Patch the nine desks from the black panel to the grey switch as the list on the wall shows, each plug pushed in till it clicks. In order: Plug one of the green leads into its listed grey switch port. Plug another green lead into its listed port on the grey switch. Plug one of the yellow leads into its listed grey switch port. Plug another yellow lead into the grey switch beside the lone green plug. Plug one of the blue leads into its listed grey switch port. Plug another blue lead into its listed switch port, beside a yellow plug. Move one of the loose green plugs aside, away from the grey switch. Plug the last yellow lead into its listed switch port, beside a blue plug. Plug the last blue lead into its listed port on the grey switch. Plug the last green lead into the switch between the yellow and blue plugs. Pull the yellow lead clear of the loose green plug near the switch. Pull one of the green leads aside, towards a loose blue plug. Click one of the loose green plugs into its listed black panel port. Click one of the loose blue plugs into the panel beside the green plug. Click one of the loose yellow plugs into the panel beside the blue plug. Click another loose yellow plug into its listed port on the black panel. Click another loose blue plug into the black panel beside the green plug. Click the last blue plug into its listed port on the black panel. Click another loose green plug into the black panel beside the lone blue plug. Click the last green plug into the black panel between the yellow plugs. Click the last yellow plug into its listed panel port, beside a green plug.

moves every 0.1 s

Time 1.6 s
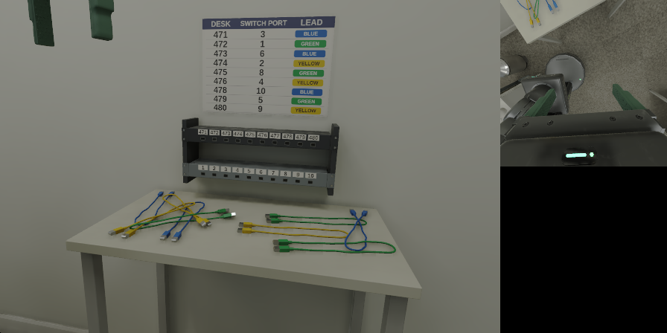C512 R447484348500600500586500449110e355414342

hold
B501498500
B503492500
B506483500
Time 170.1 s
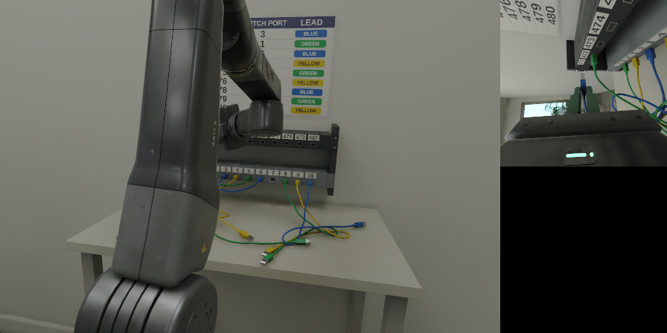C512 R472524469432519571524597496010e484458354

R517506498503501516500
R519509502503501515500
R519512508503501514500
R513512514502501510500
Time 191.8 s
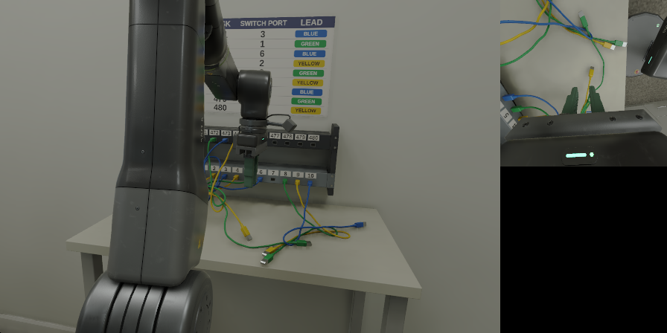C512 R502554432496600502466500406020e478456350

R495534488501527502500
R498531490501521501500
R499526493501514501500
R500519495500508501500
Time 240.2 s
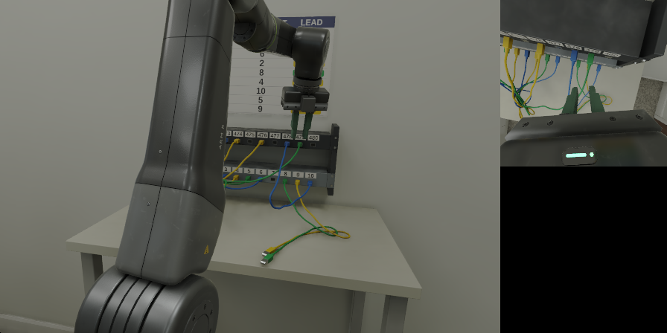C512 R534524454496595530599500516020e488459358

R487503449493461498500
R487509453494461497500
R487514459495461497500
R487518463496460497500
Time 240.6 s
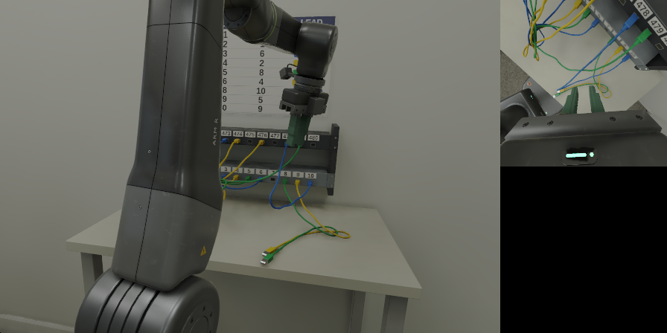C512 R528527434486598516573499568020e485456348

R487520465497460496500
R487520465497460496500
R488520467498460496500
R489522469499460497500
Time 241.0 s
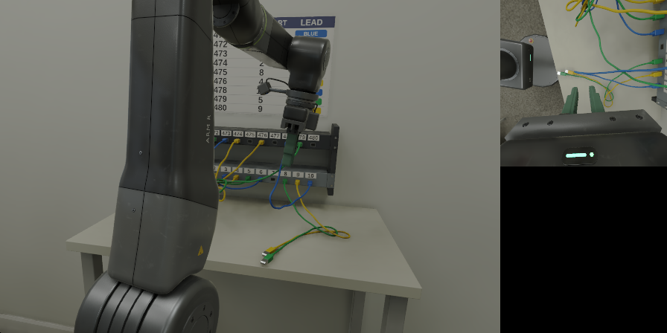C512 R522537419486599503520500598020e482455342

R489526473500461497500
R490529478500461498500
R491532482500460500500
R492535484500460500500
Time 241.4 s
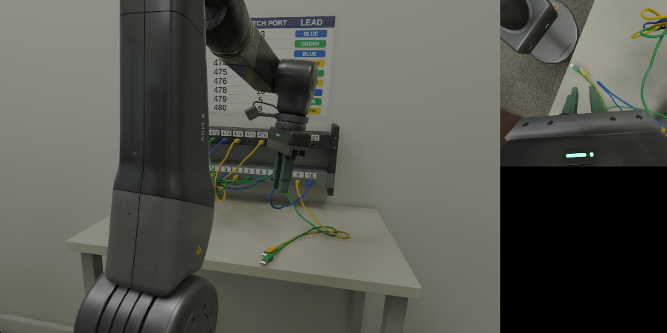C512 R518550409488599495461500592020e480454339

R493536486500463500500
R494536487500467500500
R495533489500474500500
R496529491500481500500
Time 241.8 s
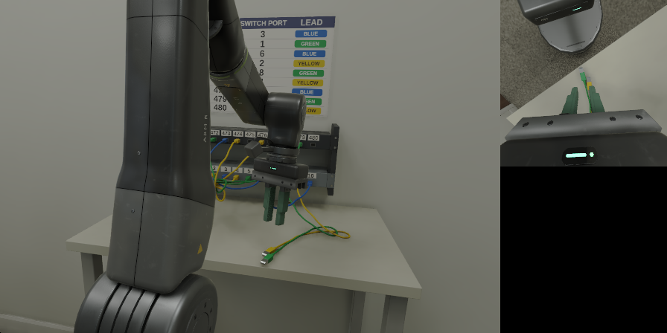C512 R515565403492599490422500562020e481455343

R498521494501488499500
R499513496501494499500
R499505498500498500500
hold
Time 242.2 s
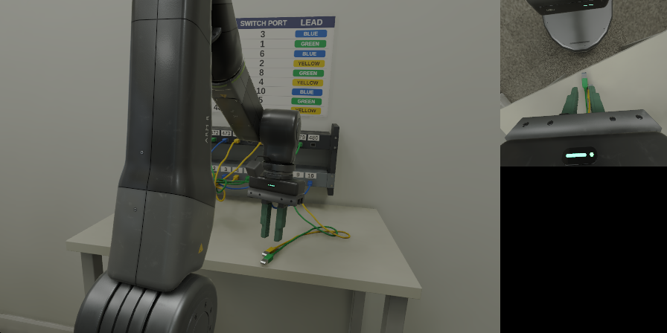C512 R514572402494599490415500552020e481455346

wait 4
R500500500
hold
R500500500
R500500500
hold
R500501499
